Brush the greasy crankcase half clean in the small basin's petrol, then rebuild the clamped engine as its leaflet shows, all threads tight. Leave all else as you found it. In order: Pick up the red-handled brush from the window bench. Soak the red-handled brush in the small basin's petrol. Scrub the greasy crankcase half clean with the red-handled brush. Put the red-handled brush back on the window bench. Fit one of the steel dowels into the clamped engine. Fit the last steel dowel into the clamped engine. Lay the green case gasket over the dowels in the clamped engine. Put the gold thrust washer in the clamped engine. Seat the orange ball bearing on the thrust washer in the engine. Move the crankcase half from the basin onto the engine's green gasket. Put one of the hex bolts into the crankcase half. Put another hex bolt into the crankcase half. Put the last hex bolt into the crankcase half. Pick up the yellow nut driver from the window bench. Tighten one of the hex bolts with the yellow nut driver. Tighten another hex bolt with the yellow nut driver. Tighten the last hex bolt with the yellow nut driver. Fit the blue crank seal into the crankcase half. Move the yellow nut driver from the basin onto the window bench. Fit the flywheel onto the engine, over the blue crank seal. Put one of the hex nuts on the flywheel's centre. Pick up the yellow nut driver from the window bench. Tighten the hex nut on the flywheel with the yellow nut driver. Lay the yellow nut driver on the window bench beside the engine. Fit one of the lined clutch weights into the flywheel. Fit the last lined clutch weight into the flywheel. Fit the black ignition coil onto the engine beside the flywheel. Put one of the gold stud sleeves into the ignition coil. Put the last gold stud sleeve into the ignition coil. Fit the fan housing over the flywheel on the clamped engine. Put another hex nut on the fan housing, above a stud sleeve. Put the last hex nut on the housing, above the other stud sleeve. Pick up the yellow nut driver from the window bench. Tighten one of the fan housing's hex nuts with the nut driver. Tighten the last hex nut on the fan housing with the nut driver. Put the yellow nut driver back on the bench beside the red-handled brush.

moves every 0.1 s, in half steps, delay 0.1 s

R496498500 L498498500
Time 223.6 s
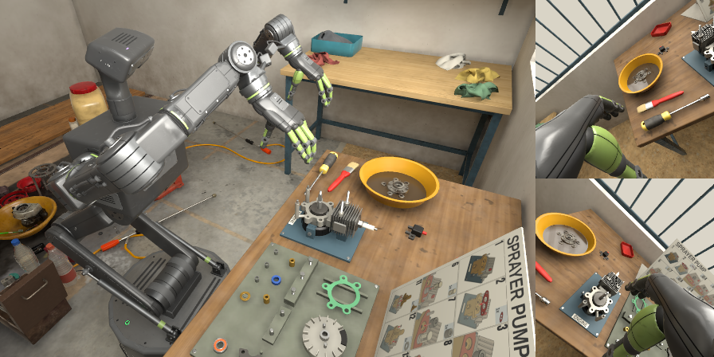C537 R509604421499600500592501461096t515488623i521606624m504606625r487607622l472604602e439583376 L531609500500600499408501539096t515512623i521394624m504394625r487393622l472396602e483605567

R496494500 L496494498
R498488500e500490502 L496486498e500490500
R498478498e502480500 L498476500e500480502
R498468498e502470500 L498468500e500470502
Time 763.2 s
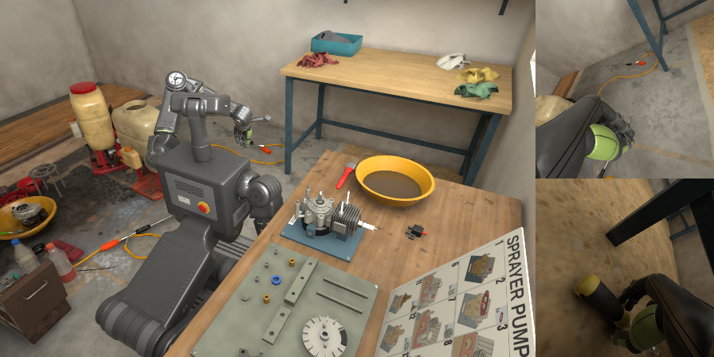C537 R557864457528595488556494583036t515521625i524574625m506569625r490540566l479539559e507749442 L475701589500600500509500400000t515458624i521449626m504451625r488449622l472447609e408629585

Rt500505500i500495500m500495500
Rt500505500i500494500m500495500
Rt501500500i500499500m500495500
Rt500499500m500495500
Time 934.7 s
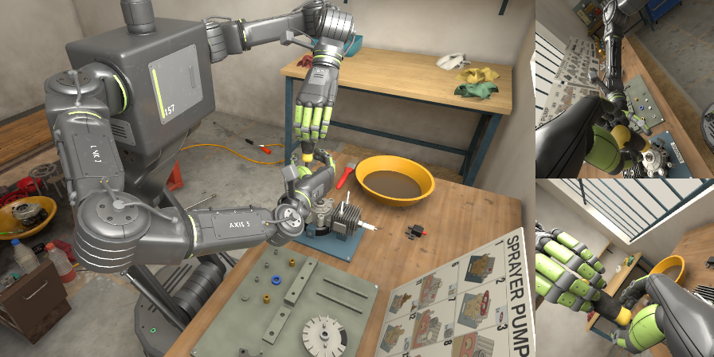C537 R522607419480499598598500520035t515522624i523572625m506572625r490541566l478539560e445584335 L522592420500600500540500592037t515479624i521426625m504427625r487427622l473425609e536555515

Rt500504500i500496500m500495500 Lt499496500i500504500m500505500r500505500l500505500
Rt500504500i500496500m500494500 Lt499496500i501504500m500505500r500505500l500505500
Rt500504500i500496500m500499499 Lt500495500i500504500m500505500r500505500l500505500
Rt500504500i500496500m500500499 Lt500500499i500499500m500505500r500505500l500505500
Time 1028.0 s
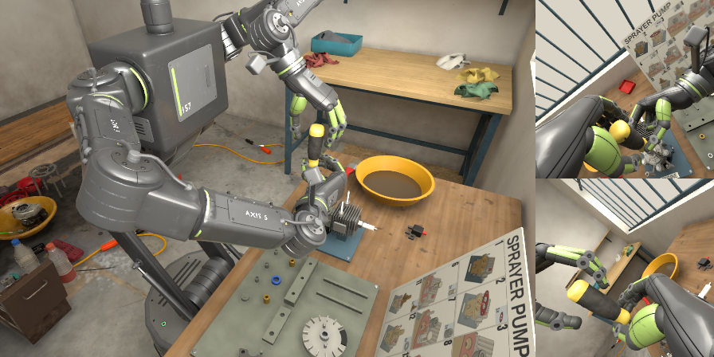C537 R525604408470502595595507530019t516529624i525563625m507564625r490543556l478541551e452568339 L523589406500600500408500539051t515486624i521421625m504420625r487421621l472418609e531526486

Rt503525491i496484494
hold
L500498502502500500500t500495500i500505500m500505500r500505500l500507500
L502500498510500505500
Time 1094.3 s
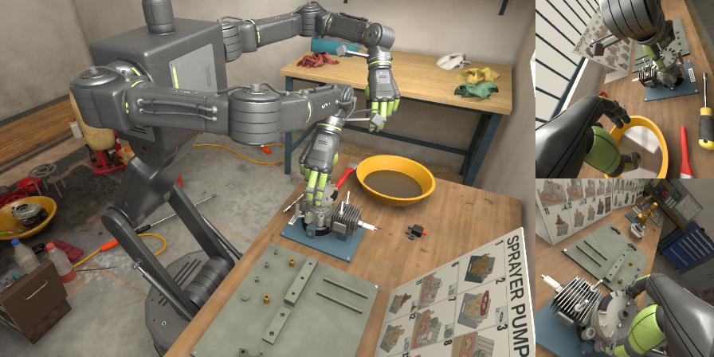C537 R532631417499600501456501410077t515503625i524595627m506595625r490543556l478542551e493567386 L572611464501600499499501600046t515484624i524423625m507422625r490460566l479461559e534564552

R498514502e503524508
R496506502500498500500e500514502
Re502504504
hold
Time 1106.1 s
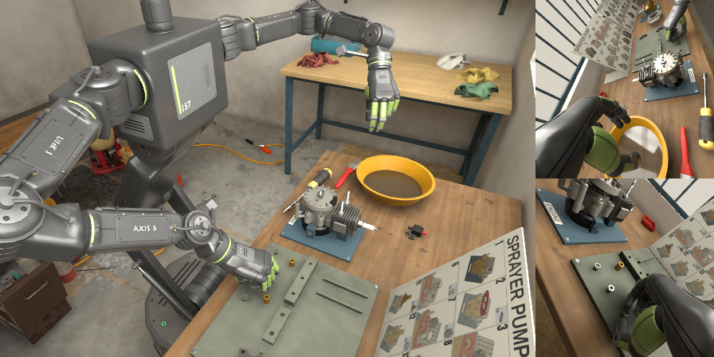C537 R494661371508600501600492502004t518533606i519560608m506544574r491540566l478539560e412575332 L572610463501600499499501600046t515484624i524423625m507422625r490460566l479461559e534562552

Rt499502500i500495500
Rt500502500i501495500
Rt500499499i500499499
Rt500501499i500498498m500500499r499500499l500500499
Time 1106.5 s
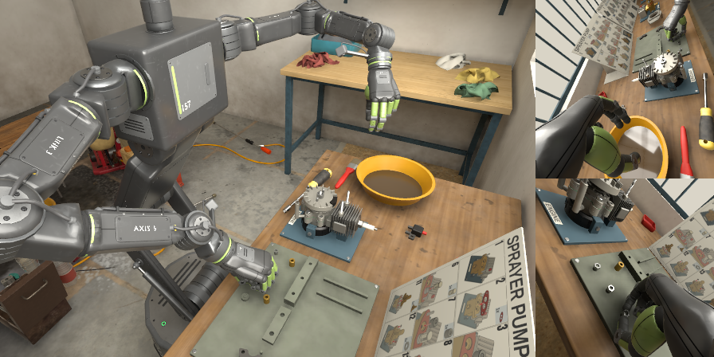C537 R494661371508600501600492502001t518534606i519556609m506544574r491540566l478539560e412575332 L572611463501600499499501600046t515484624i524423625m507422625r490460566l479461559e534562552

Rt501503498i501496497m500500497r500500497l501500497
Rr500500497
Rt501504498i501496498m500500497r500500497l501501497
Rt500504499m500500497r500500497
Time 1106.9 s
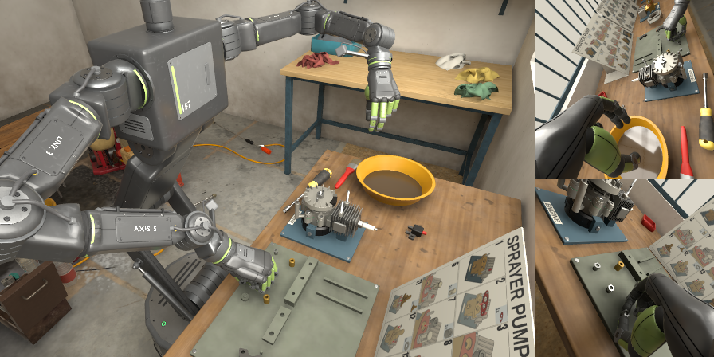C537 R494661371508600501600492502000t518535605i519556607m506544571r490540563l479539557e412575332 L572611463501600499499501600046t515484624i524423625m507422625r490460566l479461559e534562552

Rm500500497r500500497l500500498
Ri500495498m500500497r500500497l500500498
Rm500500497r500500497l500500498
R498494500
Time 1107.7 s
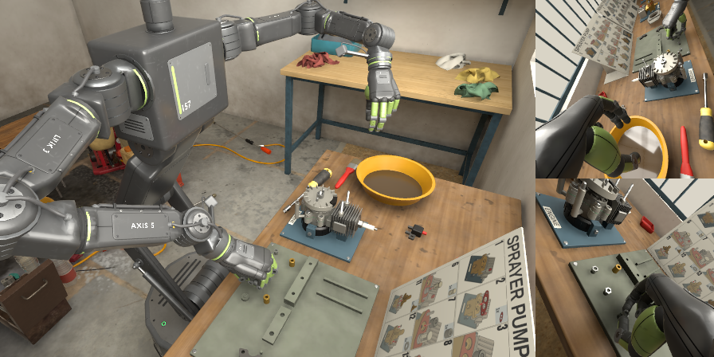C537 R494658371508600501600492502000t518535606i519555608m506544564r491541557l478541552e411574332 L572610463501600499499501600046t515484624i524423625m507422625r490460566l479461559e534562552

R498486500
hold
Rr500502499
hold
R507492511500502500500
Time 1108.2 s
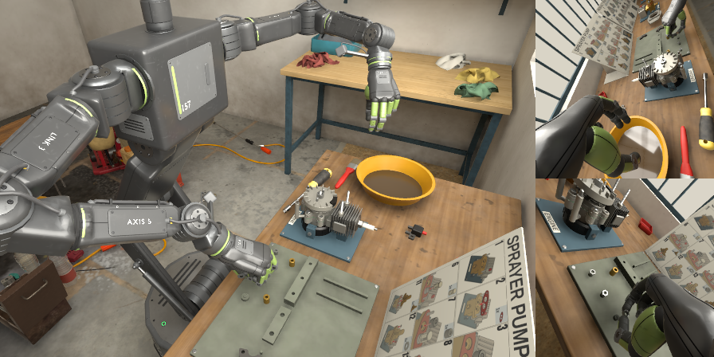C537 R494656371508600501600492502000t518535606i519555608m506545562r490542556l478542551e409572332 L572610463501600499499501600046t515484624i524423625m507422625r490460566l479461559e534562552

R523480529
R539468546500502500500
R552458560500504500500e582494500
R556454566e596486506
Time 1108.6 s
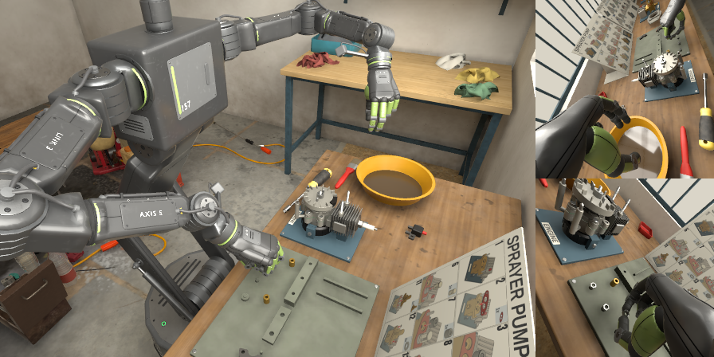C537 R499652376508600502600492500000t518535606i519555608m506545562r490543556l478542551e416573331 L572610463501600499499501600046t515484624i524423625m507422625r490460566l479461559e534562552

R558454566500504500500
R558454566500504498500
R556454566500504498500
R556454566500504500500e595480532
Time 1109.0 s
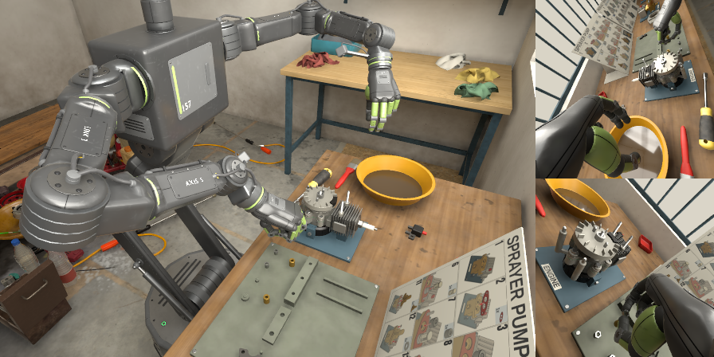C537 R512642391508600502600492497000t518535606i519555608m506545562r490543556l478542551e437570334 L572611464501600499499501600046t515484624i524423625m507422625r490460566l479461559e534562552

R556452566500504500500e590476539 Le500504500
R558454564500504498500e586478543
R556460566500504498500e581478549
R548474557
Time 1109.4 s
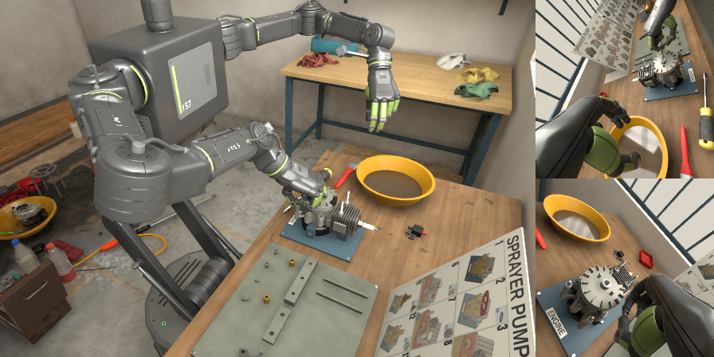C537 R524633406508600502600492494000t518535606i519555608m506545562r490543556l478542551e457566342 L572611464501600499499501600046t515484624i524423625m507422625r490460566l479461559e534562552

R532506539
R516516520500502498500
hold
R498500500
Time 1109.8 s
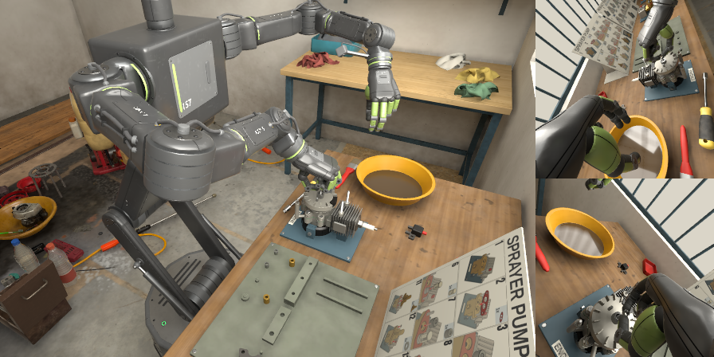C537 R533632416508600502599492492000t518535606i519555608m506545562r490543556l478542551e468566350 L572611464501600499499501600046t515484624i524423625m507422625r490460566l479461559e534562552

hold
hold
R496502498
R496506498
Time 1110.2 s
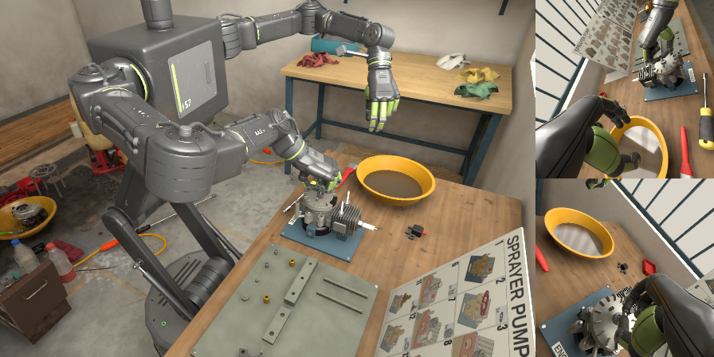C537 R533632416509600502599491492000t518535606i519555608m506545562r490543556l478542551e469567350 L572610464501600499499501600046t515484624i524423625m507422625r490460566l479461559e534562552

R496506498
hold
R496498498
hold
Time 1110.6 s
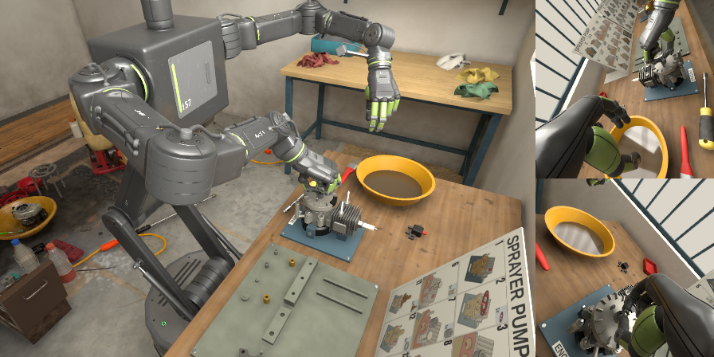C537 R533633416509600502599491492000t518535606i519555608m506545562r490543556l478542551e468567350 L572611464501600499499501600046t515484624i524423625m507422625r490460566l479461559e534562552

hold
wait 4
R496498500500500504500
hold
R498498500500500502500
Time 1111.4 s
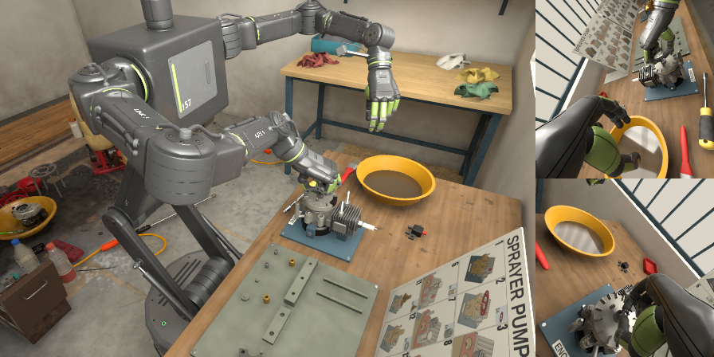C537 R532633415508600501599492492000t518535606i519555608m506545562r490543556l478542551e469567350 L572611464501600499499501600046t515484624i524423625m507422625r490460566l479461559e534562552

R498500498t501504498
R498500498
hold
R496500500
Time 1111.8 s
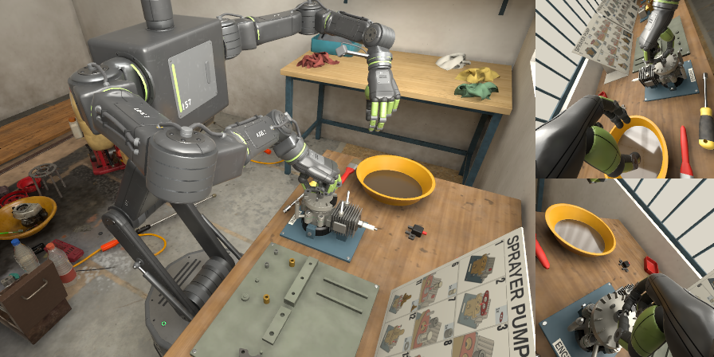C537 R532633415507600501599493492000t518535606i519555608m506545562r490543556l478542551e469567350 L572611464501600499499501600046t515484624i524423625m507422625r490460566l479461559e534562552

hold
R496500500
R498500500
R498500500
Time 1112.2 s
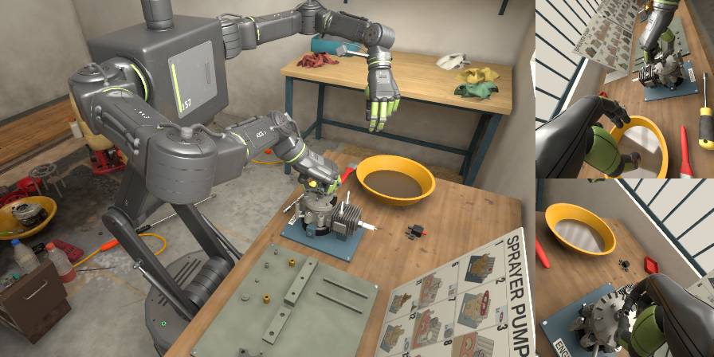C537 R532634415507600501599493492000t518535606i519555608m506545562r490543556l478542551e469567350 L572611464501600499499501600046t515484624i524423625m507422625r490460566l479461559e534562552

R498500500
hold
hold
hold
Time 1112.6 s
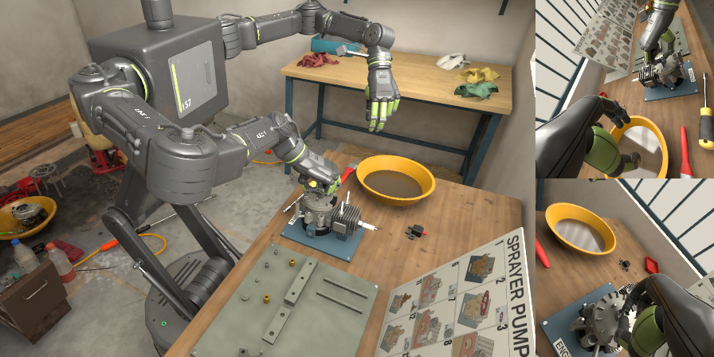C537 R532634415507600501599493492000t518535606i519555608m506545562r490543556l478542551e469568350 L572611464501600499499501600046t515484624i524423625m507422625r490460566l479461559e534562552

Rt500502499i500498499
Rt500499500i500499500
Rt500498500i500502500
Rt500495501i500504500
Rt500495500i500505499
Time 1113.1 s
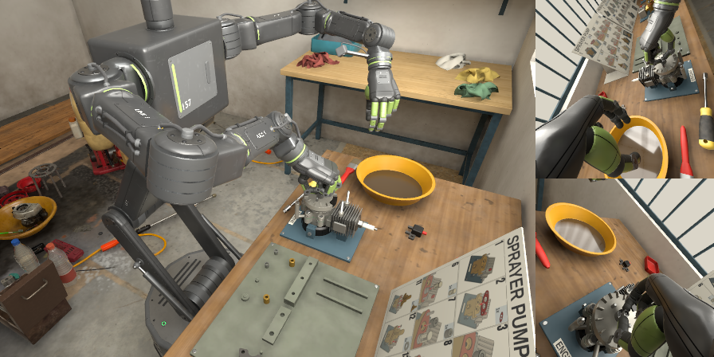C537 R532634415507600501599493492002t518533606i519556608m506545562r490543556l478542551e469568350 L572611464501600499499501600046t515484624i524423625m507422625r490460566l479461559e534562552

Rt500498500i499505500m500500502r500499501l500499501
Rt499501500m500499506r500499502
Rm500498507r500499505l501498505
Ri500501500m500499507r500499504l501499504
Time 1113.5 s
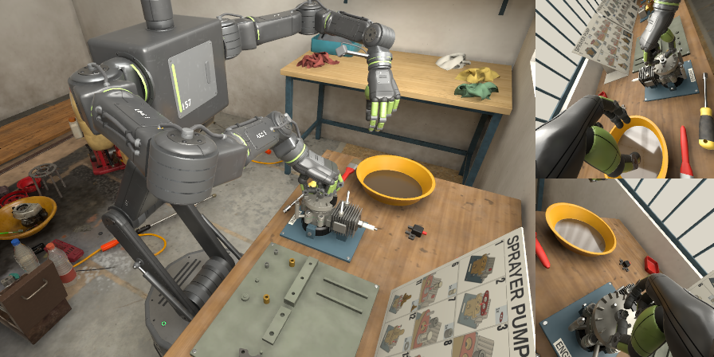C537 R532634416507600501599493492008t518530606i518562608m506544565r490542557l478541552e469568350 L572611464501600499499501600046t515484624i524423625m507422625r490460566l479461559e534562552

Rm500500506r500499506
Rr500499505l500500502
Rr500499504
Rr500500502l500500502
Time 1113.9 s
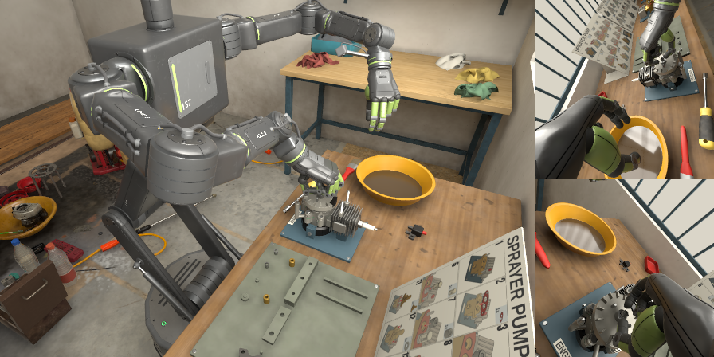C537 R532634415507600501599493492007t517531606i518563608m506543573r490540564l478540556e469568350 L572611464501600499499501600046t515484624i524423625m507422625r490460566l479461559e534562552

R496492498r500500501 Le500512500
R496478498l500500502
R496470500
R498466500m500500501
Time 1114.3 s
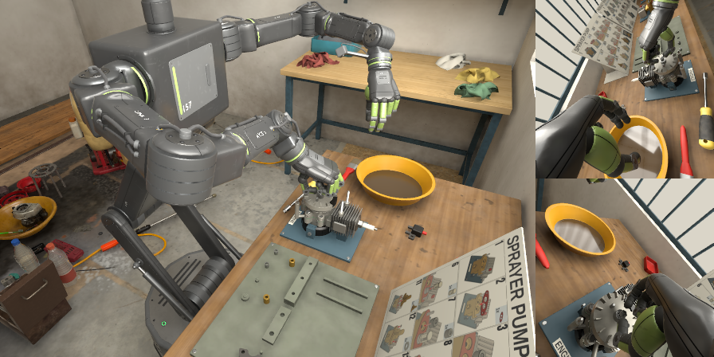C537 R532633415507600501599493492008t517531606i518563608m506543574r490540566l478540558e468567350 L572611464501600499499501600046t515484624i524423625m507422625r490460566l479461559e534564552

R498478500
Rl501499501
hold
hold
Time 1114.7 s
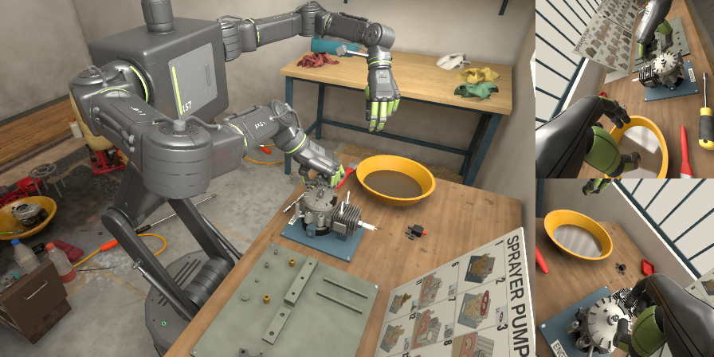C537 R532628415507600501599493492007t517531606i518563608m506543574r490540566l478539559e468564349 L572611464501600499499501600046t515484624i524423625m507422625r490460566l479461559e534563552

R496480498
R496466498
R498474500
R498490500
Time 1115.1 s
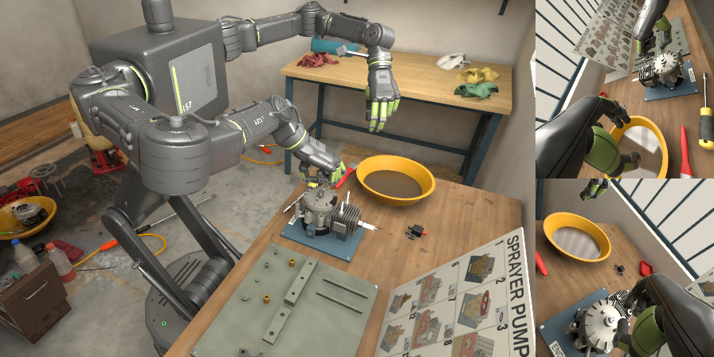C537 R532624415507600501599493492007t517531606i518563608m506543574r490540566l479539560e467562349 L572611464501600499499501600046t515484624i524423625m507422625r490460566l479461559e534563552

hold
hold
Rt500499501i499501502
Rt501493509i499510511m499501511
Rt501481517i499524517m498513534
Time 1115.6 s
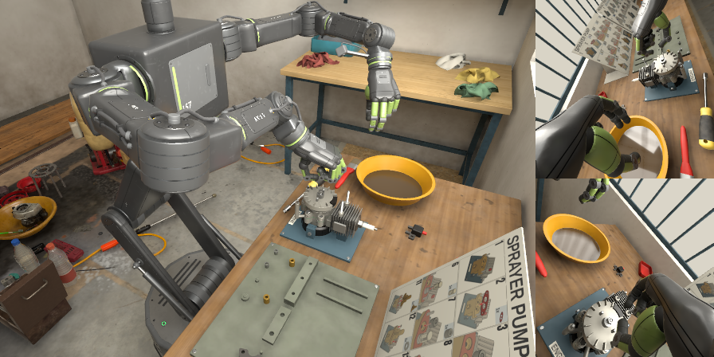C537 R532623415507600501599493492009t517530607i517565610m506543575r490540566l479539560e467562349 L572611464501600499499501600046t515484624i524423625m507422625r490460566l479461559e534563552

Rt499467515i502534512m499543546
Rt498468507i506526505m500554536
Rt498479500i506513500m502545514
Rt498490498i504507499m502525501
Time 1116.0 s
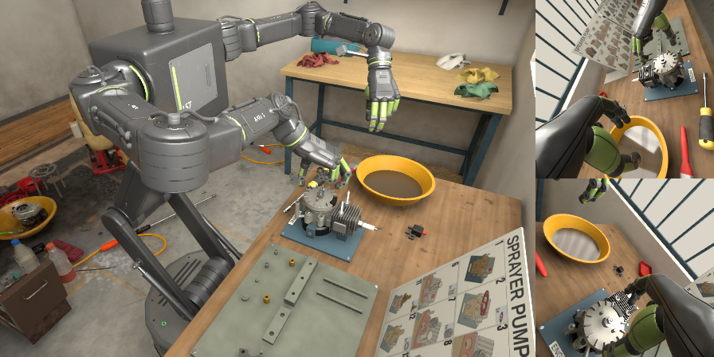C537 R532623415507600501599493492087t516494625i521601625m505590626r490540566l479539560e467562349 L572611464501600499499501600046t515484624i524423625m507422625r490460566l479461559e534563552

hold
hold
Rm500501500
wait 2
R499502526500510502500t500516501i501488501m500488500
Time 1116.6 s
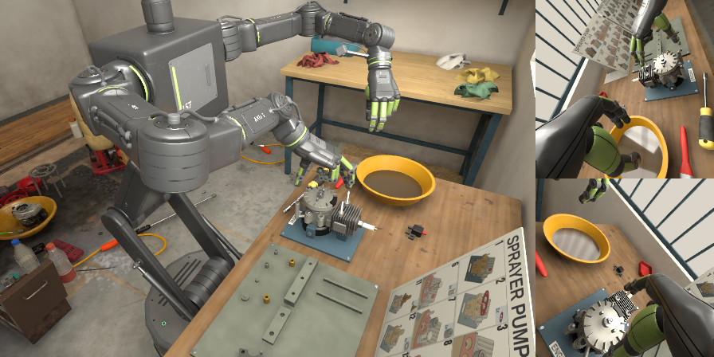C537 R532623415507600501599493492096t515488623i523605625m507607625r490540566l479539560e467562349 L572611464501600499499501600046t515484624i524423625m507422625r490460566l479461559e534563552

R500508556502520502500e557504552
R500512580502526502500t500513500i500489500m500488500e573508576
R501514593502530502500t500512500i500491499m500488500e577516592
R500516599502532500500t500514500i500490500m500488500
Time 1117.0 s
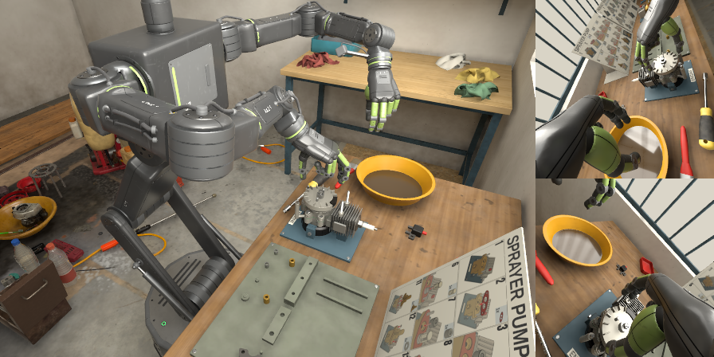C537 R532625426505600502598496480074t515504624i524592626m507594625r490540566l479539560e478563359 L572611464501600499499501600046t515484624i524423625m507422625r490460566l479461559e534564552

R498522596502532500500t500507500i500489500m500488500
R497536588502532502500t500504500i500490500m500490500e546568601
R498552578502532502500t500502500i500495500m500495500e526606595
R498570560504532500500t500503500i500497500m500497500e506624583
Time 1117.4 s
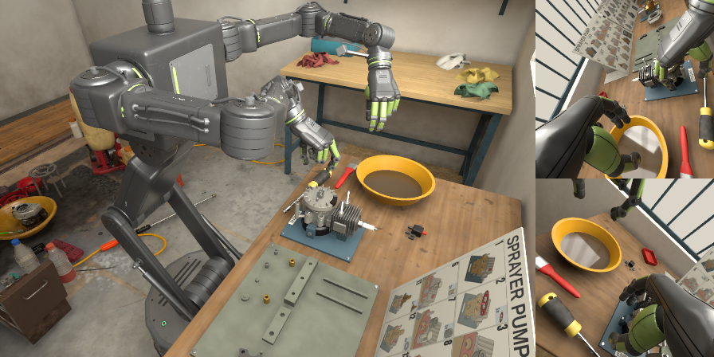C537 R533631447503600502590498456049t515515624i524578626m506579625r490540566l479539560e491572382 L572610464501600499499501600046t515484624i524423625m507422625r490460566l479461559e534564552

R498580542504530500500t500499500m500499500e487620567
R496574522502520500500t500504499i500496499m500496499r500500499l500501498e475604548
R495556508500512498500t500499500i500499500m500499500r500500501l500501500e477568528
R496532502500506498500t500504500i500498500m500498500r500500499l500500499
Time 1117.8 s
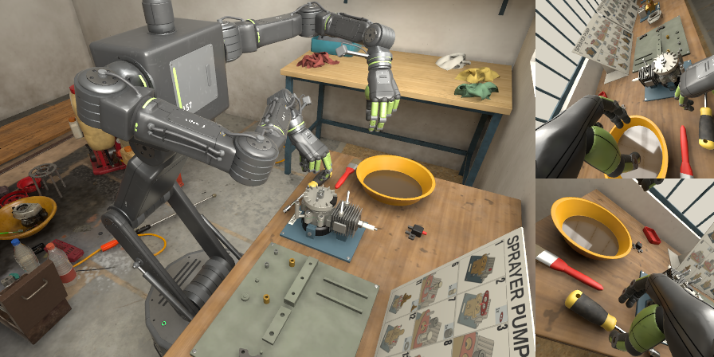C537 R533648457502600504578501438043t515517624i524575625m506575625r490540566l479539559e490598397 L572611464501600499499501600046t515484624i524423625m507422625r490460566l479461559e534564552

Rt500501500i500501500m500501500r500500501l500500501
Rt500501500i500501500m500501500
hold
R500498500
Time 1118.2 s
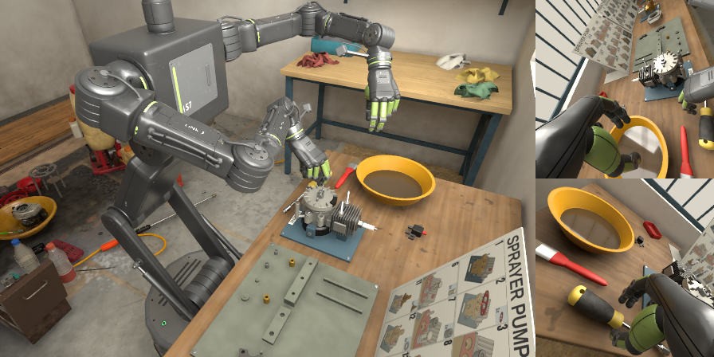C537 R533652458502600504577501436041t515519624i524575625m506575625r490540566l479539560e488602398 L572611464501600499499501600046t515484624i524423625m507422625r490460566l479461559e534564552

R505506509e497512514
R508516517e491526525
R505520515e492522521
R500518504
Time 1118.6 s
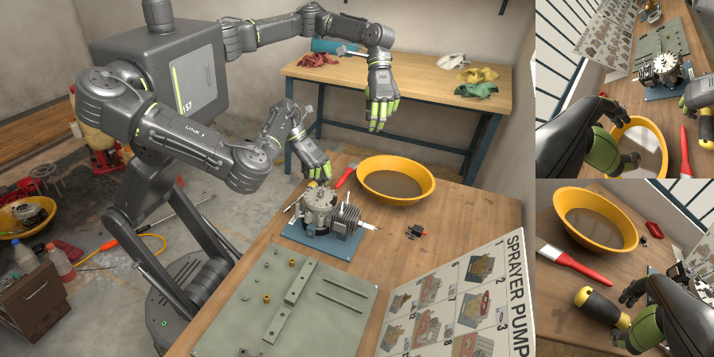C537 R534655460502600504577501436041t515519624i524575625m506575625r490540566l479539560e487604401 L572611464501600499499501600046t515484624i524423625m507422625r490460566l479461559e534564552

R498510500
hold
hold
hold
R496500500
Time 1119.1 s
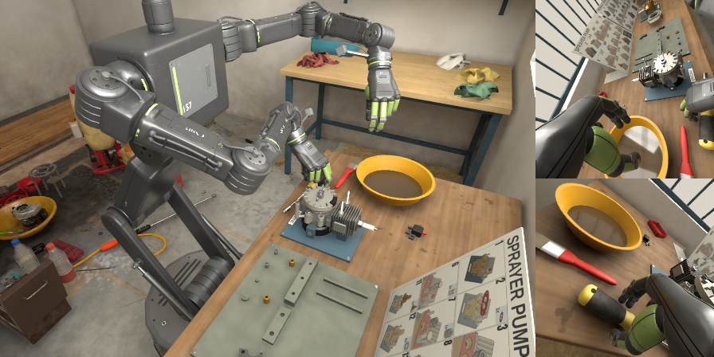C537 R535657460503600504577501436041t515519624i524575625m506575625r490540566l479539560e486606402 L572611464501600499499501600046t515484624i524423625m507422625r490460566l479461559e534564552

R496502498
hold
R498498500
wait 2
R498500500
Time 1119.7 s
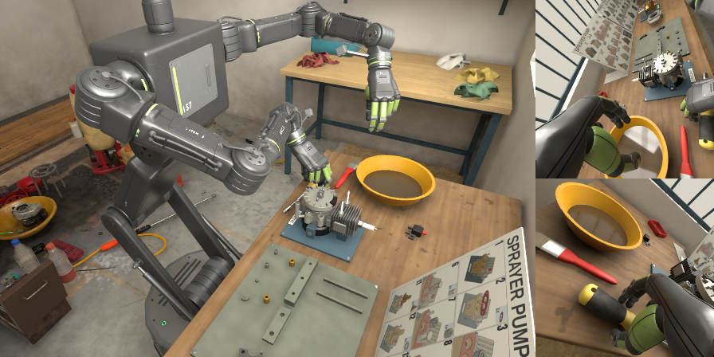C537 R535657460503600504577501436041t515519624i524575625m506575625r490540566l479539560e486606402 L572611464501600499499501600046t515484624i524423625m507422625r490460566l479461559e534564552

R498502500e494512503
Re494512503
hold
R496498498
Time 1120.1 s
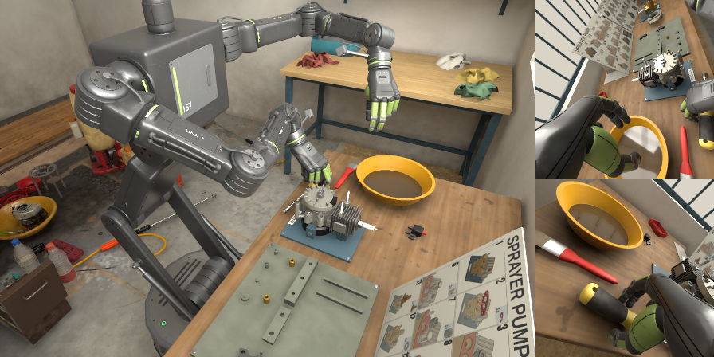C537 R535658461503600504577501436041t515519624i524575625m506575625r490540566l479539560e485608403 L572611464501600499499501600046t515484624i524423625m507422625r490460566l479461559e534564552

hold
hold
R498500500
R498502500
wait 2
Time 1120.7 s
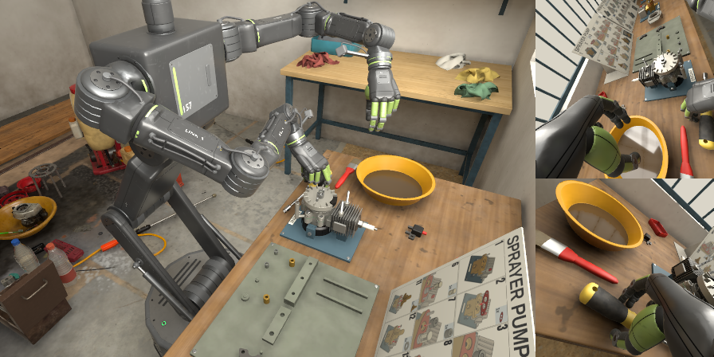C537 R535659460503600504577501436041t515519624i524575625m506575625r490540566l479539560e485608403 L572611464501600499499501600046t515484624i524423625m507422625r490460566l479461559e534564552

hold
R498500498
R498502498
hold
hold
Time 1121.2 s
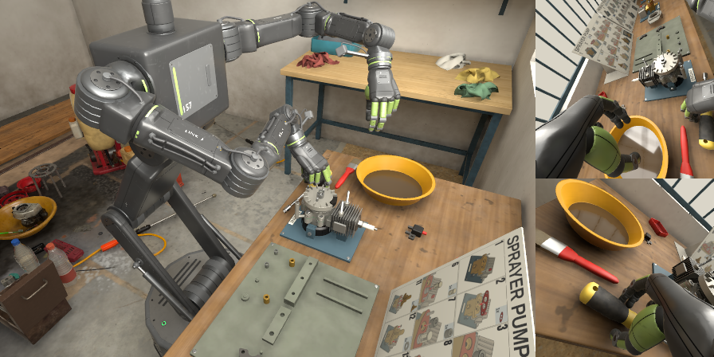C537 R535659460503600504577501436041t515519624i524575625m506575625r490540566l479539560e485608403 L572611464501600499499501600046t515484624i524423625m507422625r490460566l479461559e534564552

hold
R496500500
R496502500
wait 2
Rt500504500i500495500m500496500
hold
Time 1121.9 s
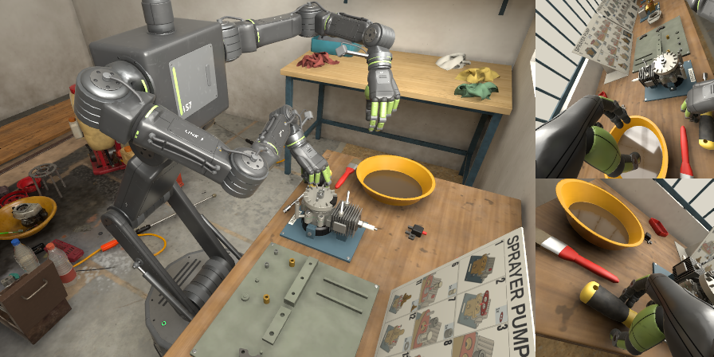C537 R535659460503600504577501436041t515519624i524575625m506575625r490540566l479539560e485609403 L572611464501600499499501600046t515484624i524423625m507422625r490460566l479461559e534564552

Rt500505500i500495500m500496500
Rt500504500i500495500m500496500
Rt500504500i500499500m500496500
Rt500505500i500501500m500496500
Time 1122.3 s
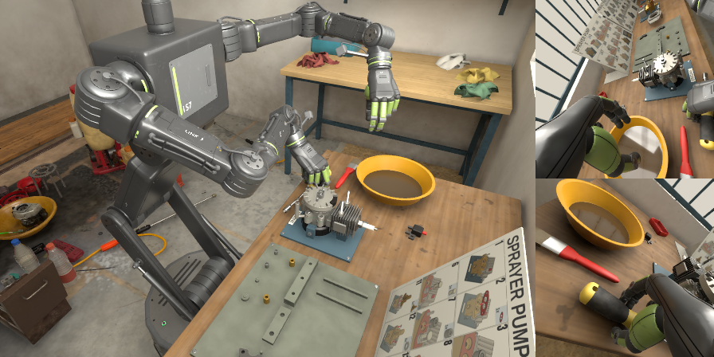C537 R534659461503600504577501436032t515522624i524568626m506570625r490540566l479539560e485609403 L572611464501600499499501600046t515484624i524423625m507422625r490460566l479461559e534564551

Rt500505500m500496500
Rt500505500m500496500
Rt500506500m500501500
Rt500506500
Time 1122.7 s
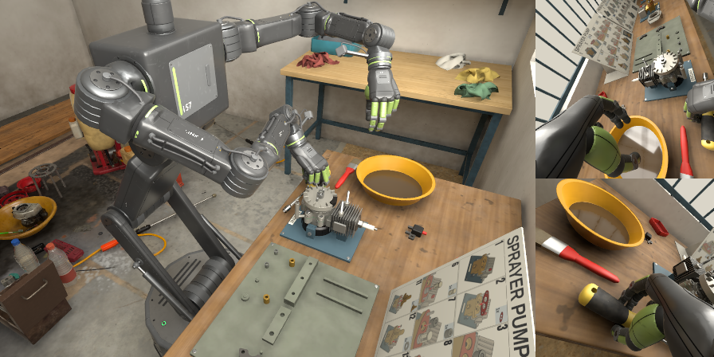C537 R534659461502600505577501436028t515525625i524570626m506566625r490540566l479539560e485609403 L572611464501600499499501600046t515484624i524423625m507422625r490460566l479461559e534564551

Rt500507500
Rt500507499
Rt500508499
Rt500507498i500497499m500498499r500500499
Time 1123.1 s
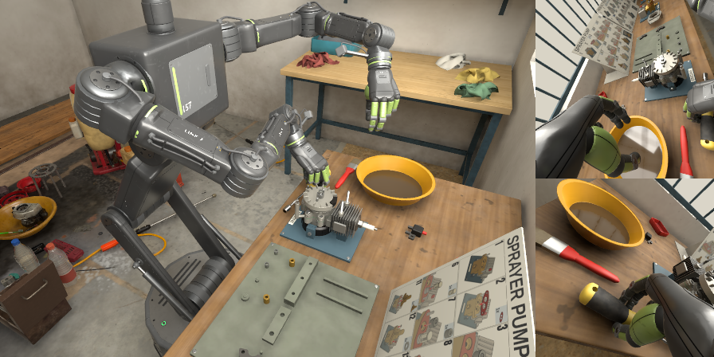C537 R534659461502600505577501436025t515529625i524570626m506568625r490540566l479539560e485609403 L572611464501600499499501600046t515484624i524423625m507422625r490460566l479461559e534564551

Rt501517495i499492498m499493498r500500497l500500498
Rt503526490i498487497m499488496
Rt503528489i498486496m499487495r500500497l501500497
Rt503526489m500487495r500500497
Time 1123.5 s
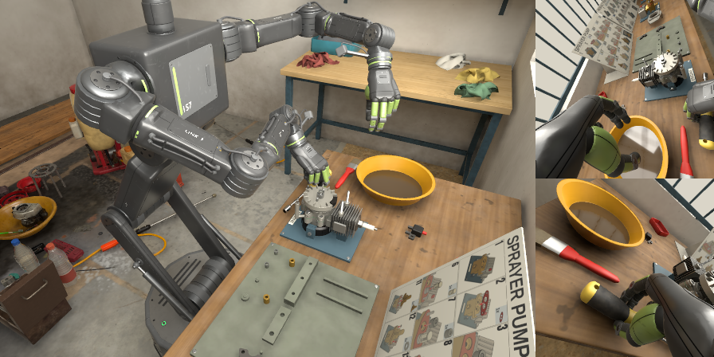C537 R534659461502600505577501436019t515533624i523569625m506567625r490540564l478539558e485609403 L572611464501600499499501600046t515484624i524423625m507422625r490460566l479461559e534564551

R498500498i499486496r500500497l501501498
Rr500500497l500500498
Rr500500497l500500498
R498494498
R498484498r500501498l500501498
